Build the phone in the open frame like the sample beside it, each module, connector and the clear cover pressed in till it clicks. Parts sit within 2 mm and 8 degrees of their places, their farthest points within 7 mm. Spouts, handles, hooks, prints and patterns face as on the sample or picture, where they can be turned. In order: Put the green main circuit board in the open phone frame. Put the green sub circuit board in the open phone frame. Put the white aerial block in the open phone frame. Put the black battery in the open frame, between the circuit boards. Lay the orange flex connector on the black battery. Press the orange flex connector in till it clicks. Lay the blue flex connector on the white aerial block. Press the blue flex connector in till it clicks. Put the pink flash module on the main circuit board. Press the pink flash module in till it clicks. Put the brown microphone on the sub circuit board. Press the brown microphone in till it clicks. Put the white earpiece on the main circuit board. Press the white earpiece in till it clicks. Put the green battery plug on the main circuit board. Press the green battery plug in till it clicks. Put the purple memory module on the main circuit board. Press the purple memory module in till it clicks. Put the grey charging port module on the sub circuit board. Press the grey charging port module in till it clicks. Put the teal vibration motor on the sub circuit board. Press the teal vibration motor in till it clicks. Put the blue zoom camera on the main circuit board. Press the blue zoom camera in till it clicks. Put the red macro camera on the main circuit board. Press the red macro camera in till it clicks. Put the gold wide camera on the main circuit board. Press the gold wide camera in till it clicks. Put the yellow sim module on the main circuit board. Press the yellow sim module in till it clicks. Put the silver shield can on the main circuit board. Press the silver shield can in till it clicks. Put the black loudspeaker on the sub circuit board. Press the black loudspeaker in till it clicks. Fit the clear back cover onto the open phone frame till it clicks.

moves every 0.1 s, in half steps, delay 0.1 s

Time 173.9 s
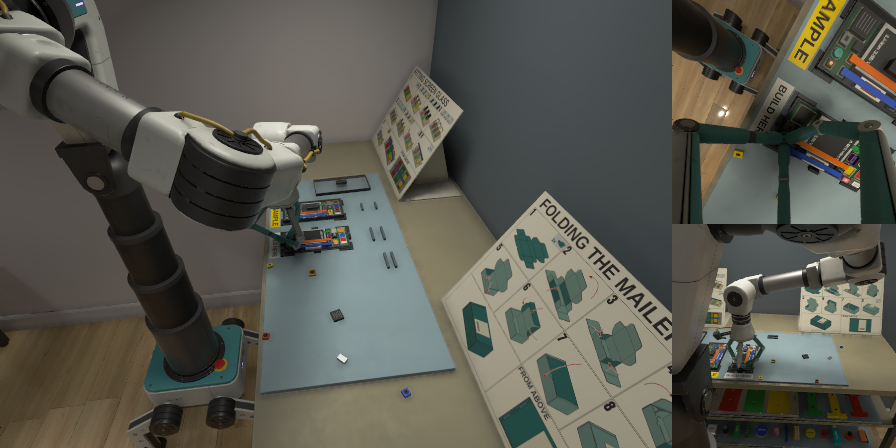C538 R462658428500600500599500513006t500490667i509504667m492504667e464556344

R498508502
R498508500
R498506502i498499499
Rt500501500i499500500m501500500
Rt500499500i501500500m499500500
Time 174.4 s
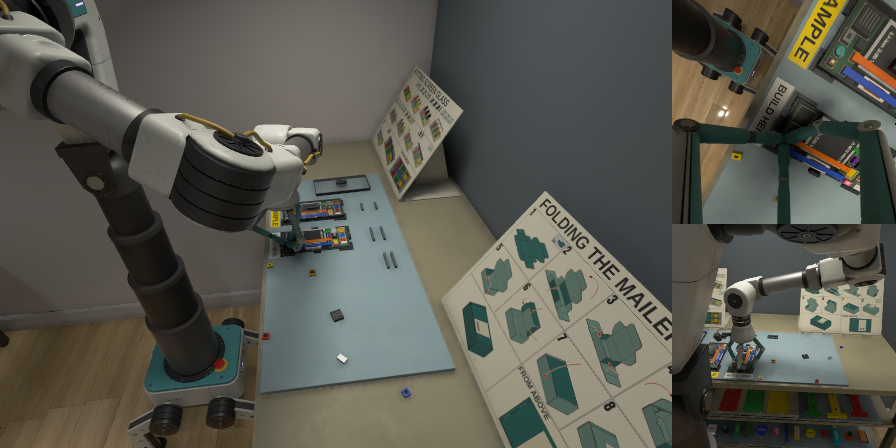C538 R462659427500600500599500513006t500490667i509505667m492504667e464557344

Rt500498500i501501500m499501500
Rt500497500i502501500m498501500
Rt500497500i502501500m498501500
Rm497502500
Ri501501500
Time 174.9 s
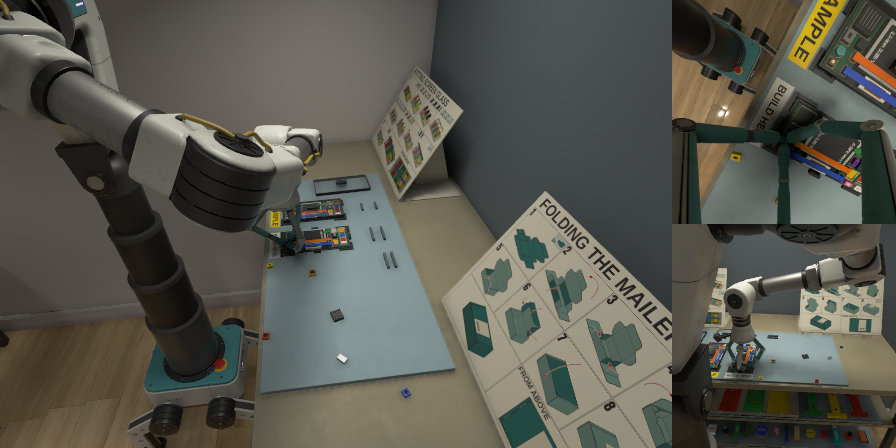C538 R462660428500600500599500513012t500487668i511506667m490506668e464557344

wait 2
R498494500
R498490500t500503500i498499500m502499500
R498488500t500505500i496498500m504497500
Rt500505500
Rt500505500i496498501m504497500
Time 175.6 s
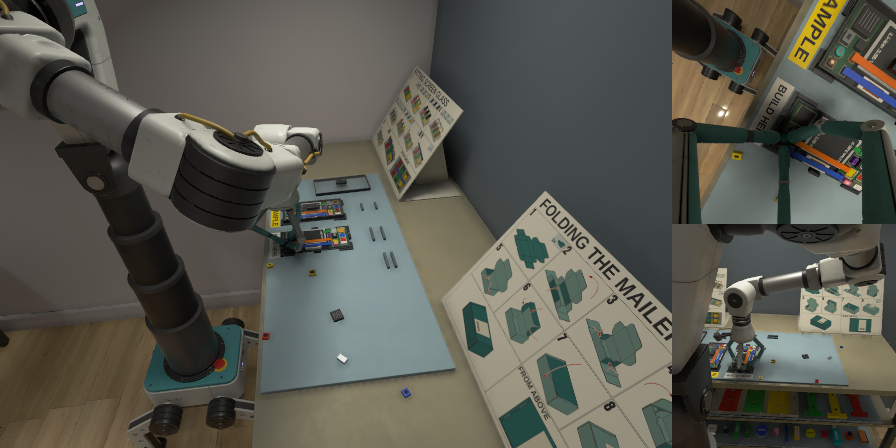C538 R462659428500600500599500513010t500489668i510506667m490506668e464557344

Rt500505500i496498500m505498500
Rt500505500i496498500m505498500
Rt500504500i496497500m505498500
R498500502t500503498i496498498m503498498
R498502502t500504497i496497497m504497497
R498504502i496497497
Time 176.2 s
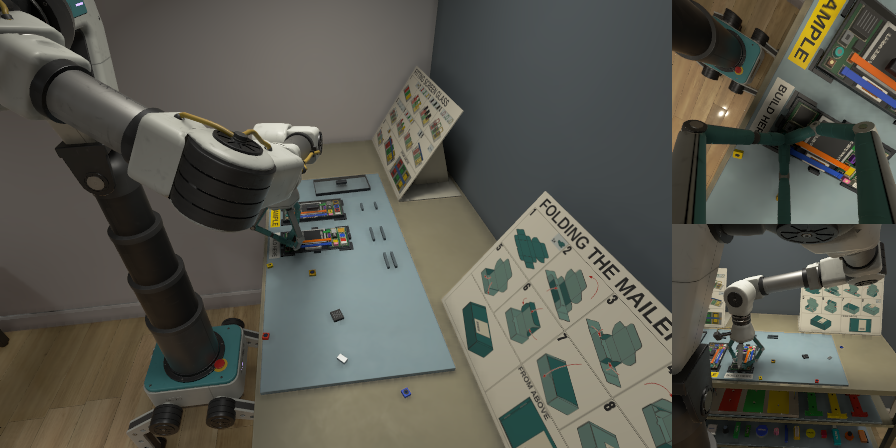C538 R462658427500600500599500513000t500495669i506503669m495503669e464556344

R498508502t500504498
R498512502
R498514502
R498518502
R498522502t500508495i490494494m510494494
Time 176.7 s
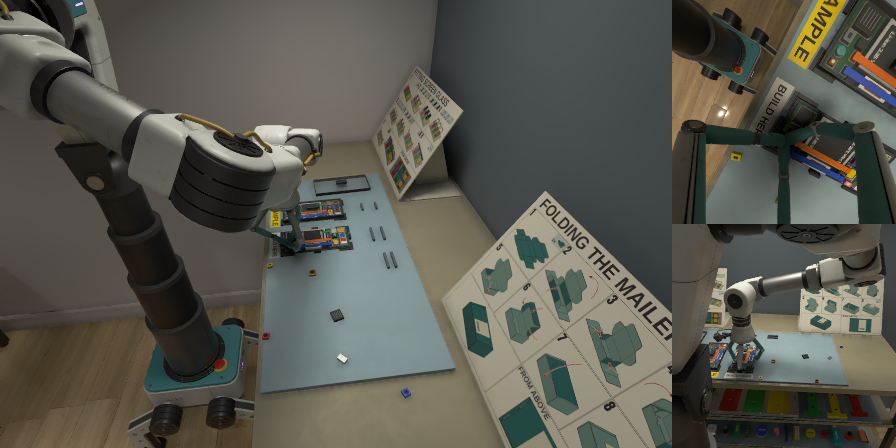C538 R462660428500600500599500513000t500496667i505503668m495503668e464557344

R498526500t500513492i483490489m517490489
R498530500t500516490i481489487m520489487
Rt500515491m519489488
hold
Rt500514493m518489490
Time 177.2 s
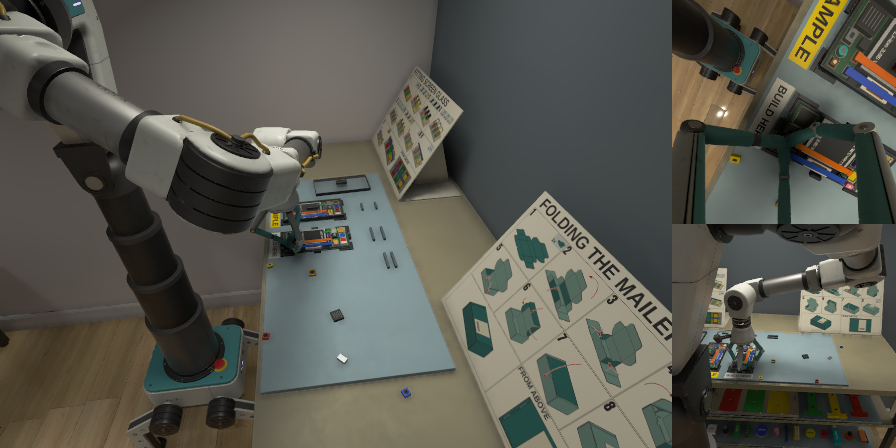C538 R462660428501600500599499513000t500498664i504504664m495503664e464558344

Ri483489490
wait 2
R498506500
R500484498500502502500
R507468489500510502500
R516454475500522502500t500514492
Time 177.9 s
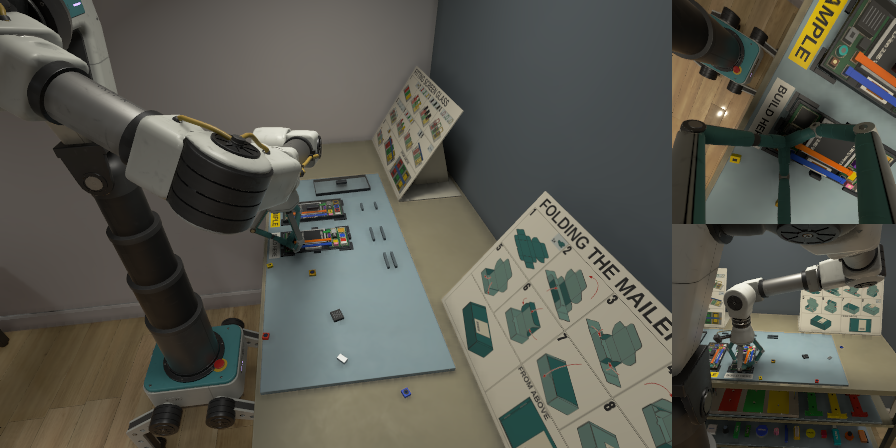C538 R462660428501600500599499513000t500497665i504503665m495503665e464557345

R529458452500542500500t500507495i489493493m511493493
R543472429500562500500t500494499i502500498m499501498
R560486409500580500500t500485502i511505501m489506501
R571494395500592500500t500486502i512506502m489507501
R578498386500600500500
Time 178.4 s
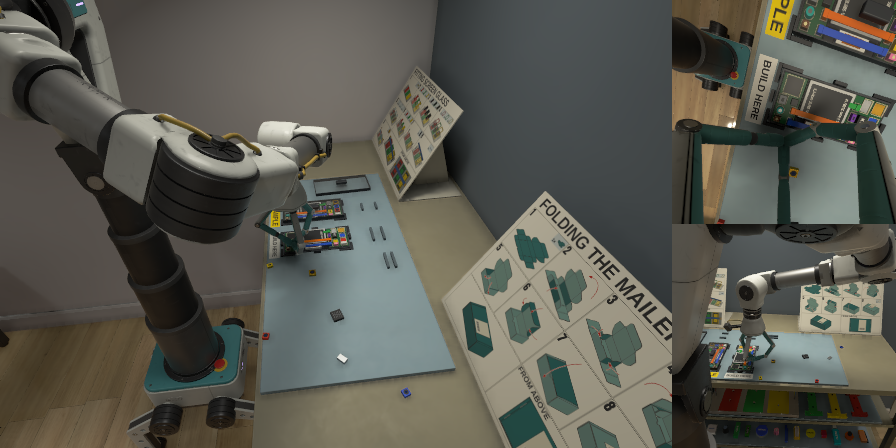C538 R469654418500600500599500485004t500491665i507504665m493504665e460553334

R578498382500604500500
R580498380500604500500
R580498380498606498500
R580498380498606498500
R580498380498606498500
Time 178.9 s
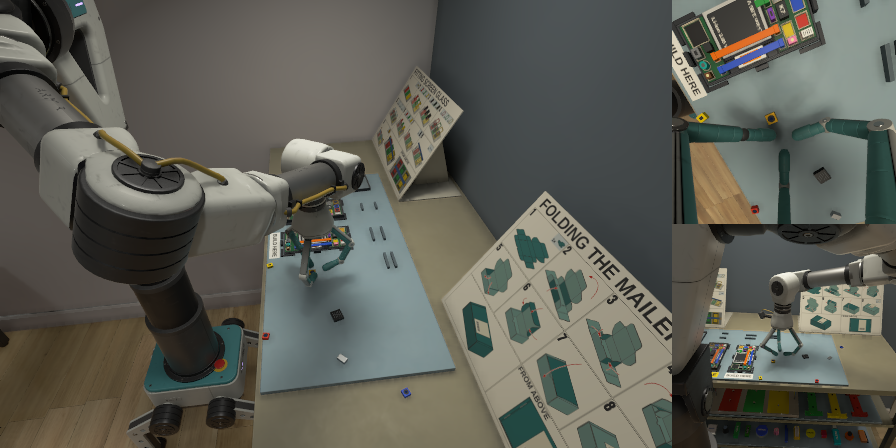C538 R484654396500600500567501426024t500482667i516509668m484509667e451551319

R580498380500604500500e465486458
R580496380500604500500e471484466
R580496382500604498500
R580496382500604498500
R580498382498604498500
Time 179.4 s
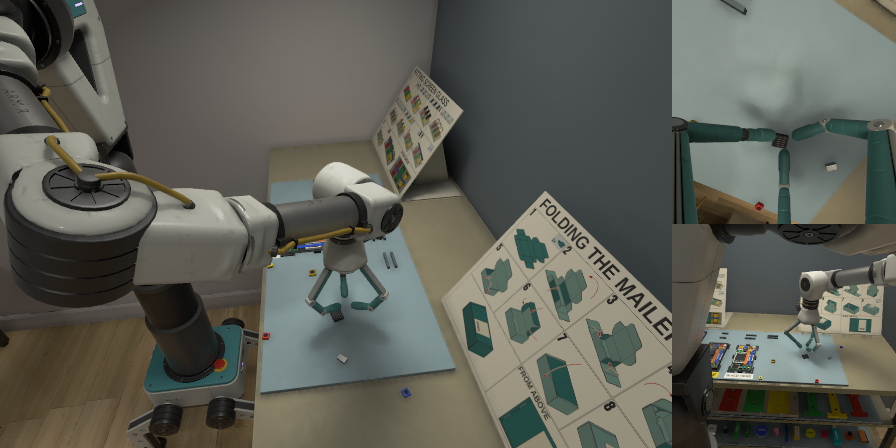C538 R500654372499600500503500400024t500482667i516509668m484509667e444548311

R580498380498606498500
R580498380500606500500
R578500382500604498500
R570512393500594498500
R561526407498582498500
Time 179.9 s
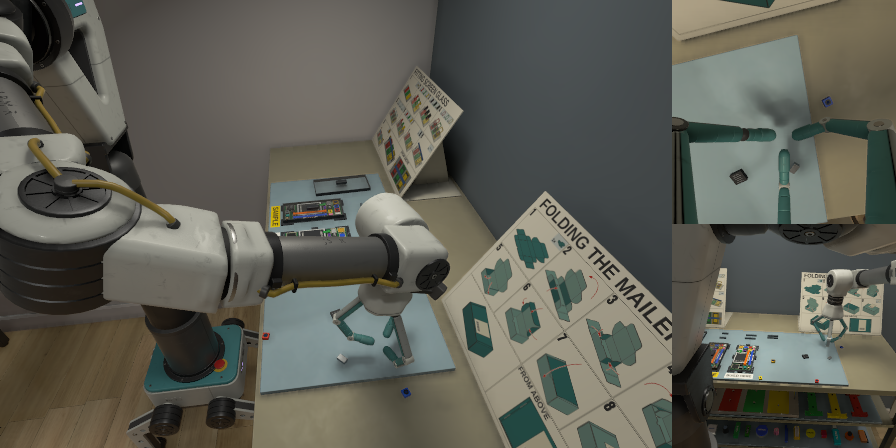C538 R516654349499600500437500422024t500482667i516509668m484509667e443548310

R547536428498562498500
R533534452498544498500
R516524473
R505512488500512498500
hold
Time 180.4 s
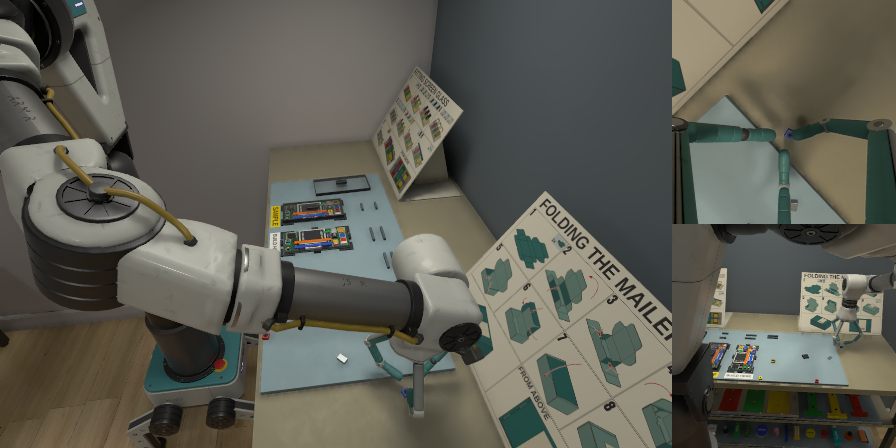C538 R525660335500600500411500454024t500482667i516509668m484509667e445552314

R498498502500502500500
R498496502
R498496502
hold
hold
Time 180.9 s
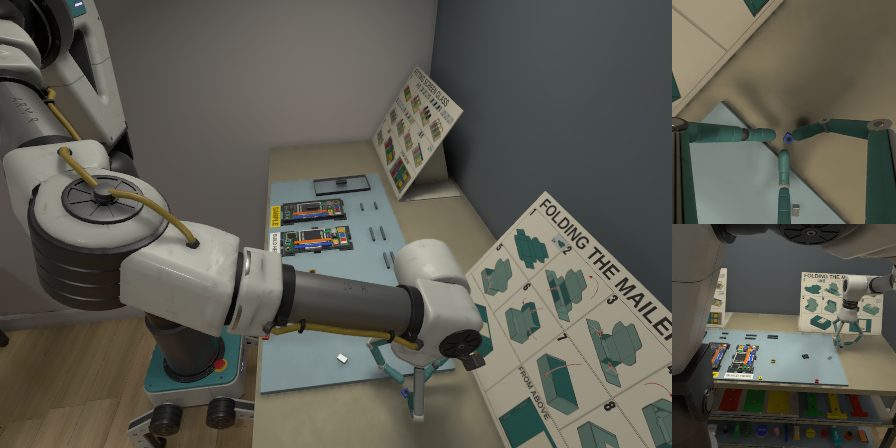C538 R526661334500600500410500456024t500482667i516509668m484509667e446552315

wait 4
R496494502
hold
hold
R498496502
hold
hold
R496504502500498500500
R496512502
R494516502
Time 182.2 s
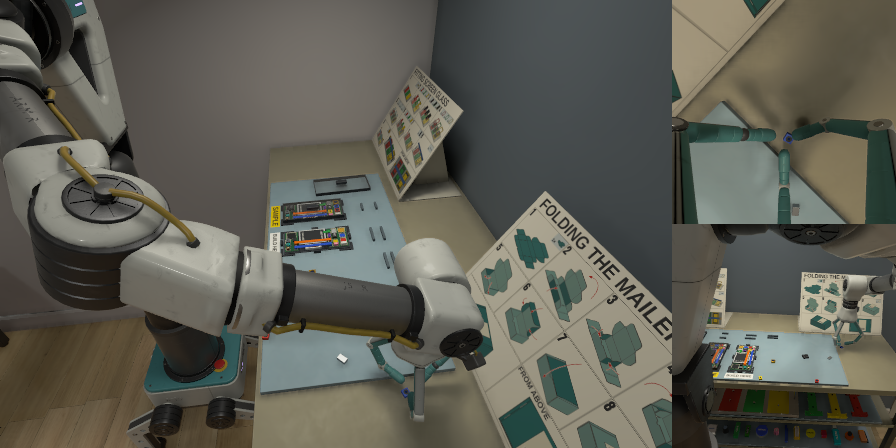C538 R526661334500600500410500456024t500482667i516509668m484509667e446552315

R496516502
hold
R496504502
hold
hold
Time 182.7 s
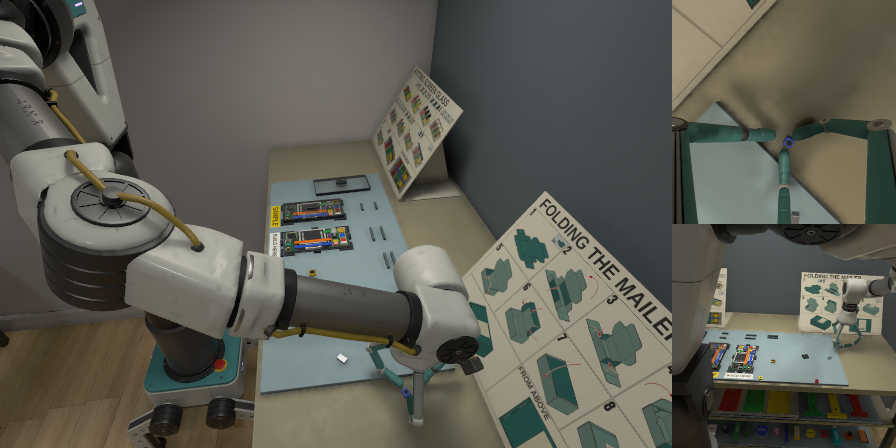C538 R526664334500600500410500455024t500482667i516509668m484509667e446554316

Rt500505500i495497500m504497500
hold
Rt500505500
Rt500501500i499500499m501500500
Rt500502499i497499498m503499499
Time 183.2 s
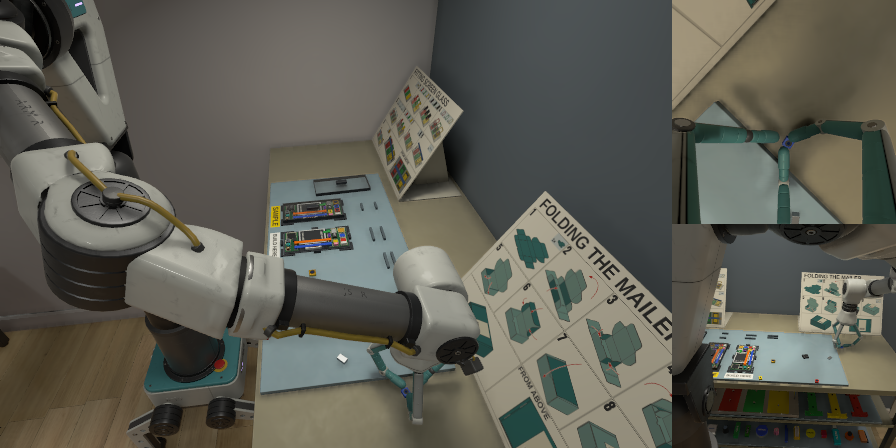C538 R526664334500600500410500455014t500487667i512506668m488507667e446554316

hold
Rt500502499i497498499
Rm503499499
hold
hold
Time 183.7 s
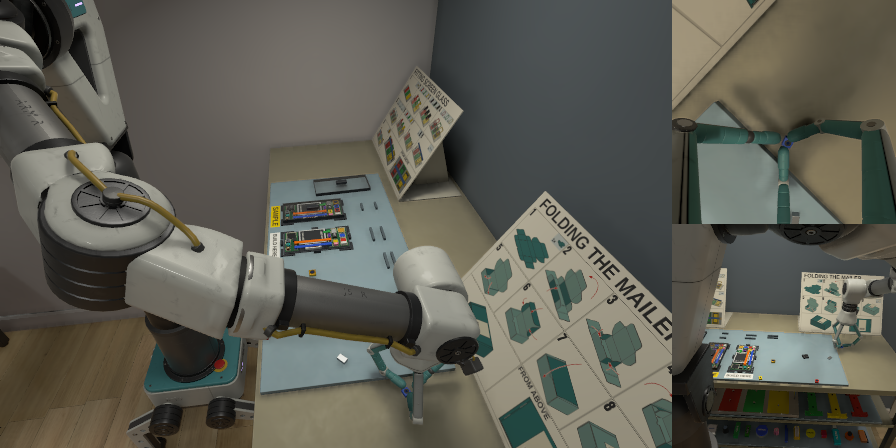C538 R526664334500600500410500455012t500489666i512505667m488506667e446554316

hold
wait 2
R498492502
R498484502
R498472502
R496460502
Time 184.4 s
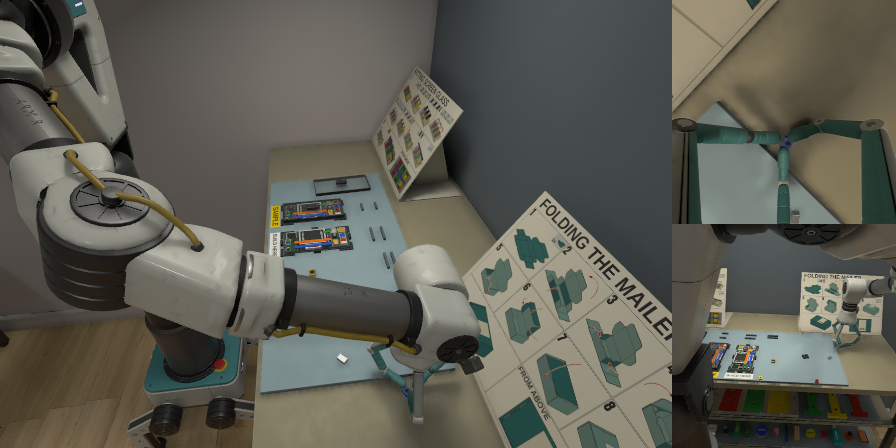C538 R526663334500600500410500455012t500489666i512505667m488506667e446554315

R496446502
R495448508
R492462523
R485480547500504500500
R479490574500506500500
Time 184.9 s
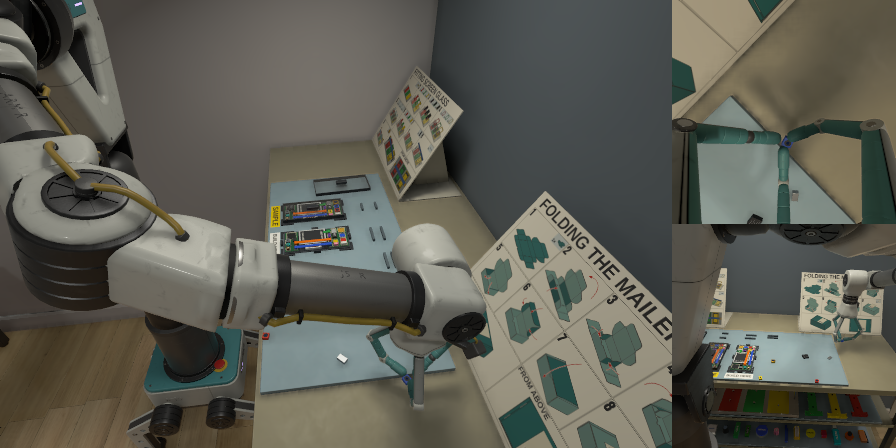C538 R525656336500600500410500455012t500489666i512505667m488506667e445550313

R471494602500510500500
R463496627500512500500
R460496641500512500500e524504524
R457496648500514500500
R457498650500514500500
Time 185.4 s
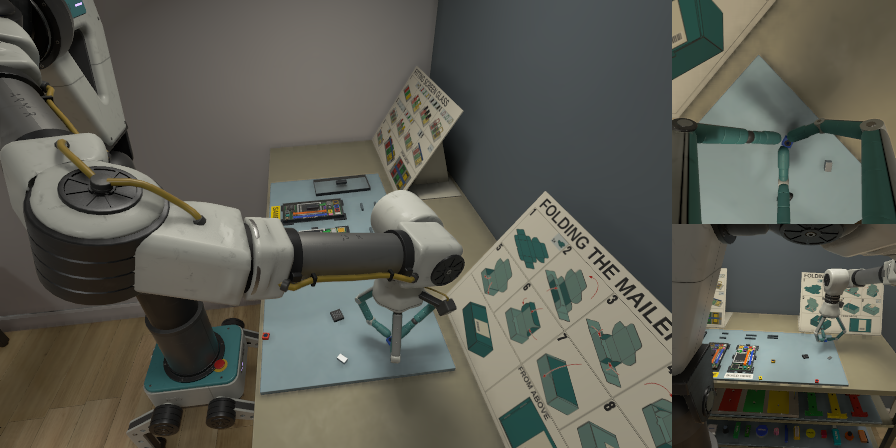C538 R520655357500600500408500462012t500489666i512505667m488506667e446550314

R457498650500514500500
R457498652500514500500
R459496651500514500500
R457496650500514500500
R457496650500514500500
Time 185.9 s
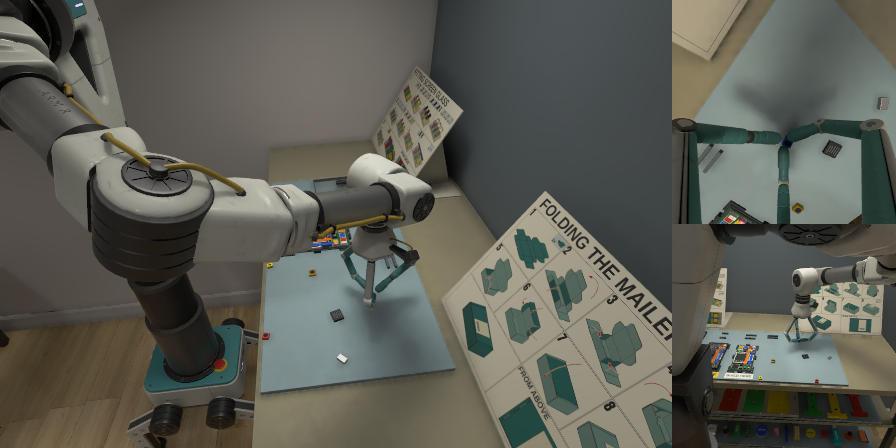C538 R512655385500600500404500471012t500489666i512505667m488506667e453552323

R457498650500514500500
R457498650500514500500
R457498650500514500500
R457498650500514500500
R458498641500514500500
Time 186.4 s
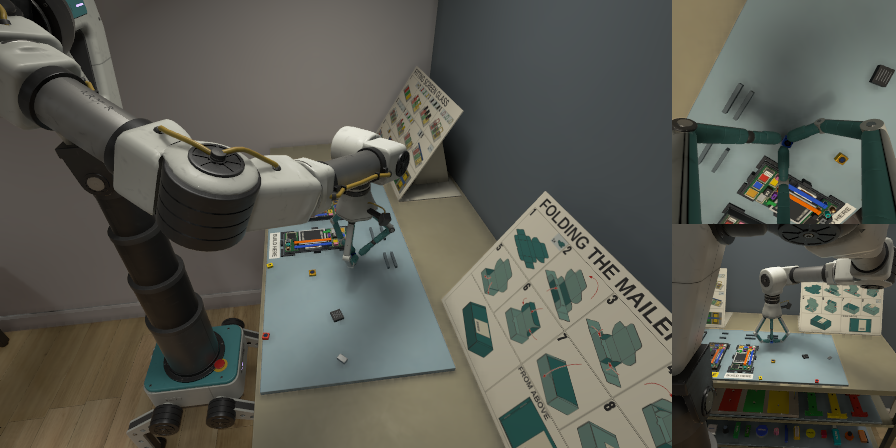C538 R504655414500600500402500480012t500489666i512505667m488506667e461557338

R463498629500512500500
R469502604500510500500e519512575
R478508578
R486512549
hold
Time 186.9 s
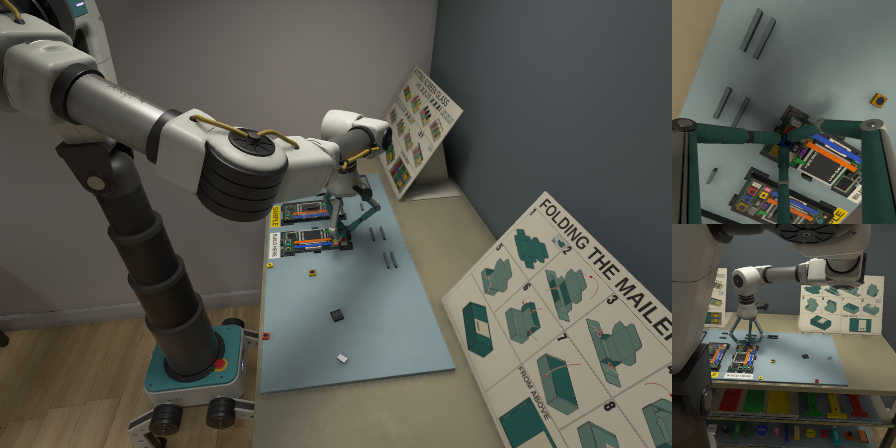C538 R498656435500600499401500487012t500489666i512505667m488506667e466561355

R495504512502502500500
R496500504
hold
hold
hold
